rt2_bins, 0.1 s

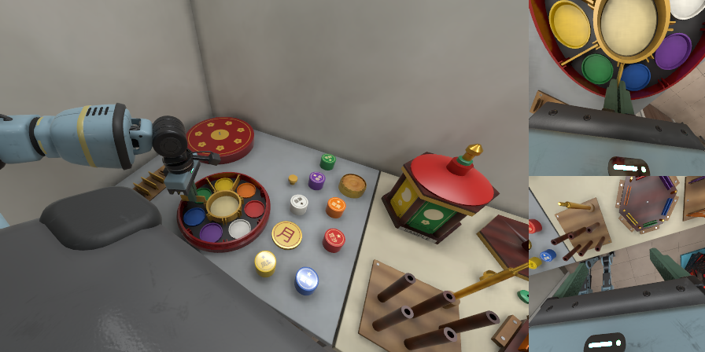R 389 -290 282, 1 1 -100, 0 -100 -1, 110. L 369 432 58, 0 0 -100, -87 -50 0, 2. Base. Head 34 46. Camera 168 45 540, 57 39 -72, 56 -83 0

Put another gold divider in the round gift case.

0 128 128 128 128 128 128 0 128 128 124 128 128 128 255 128 128 128 128 128
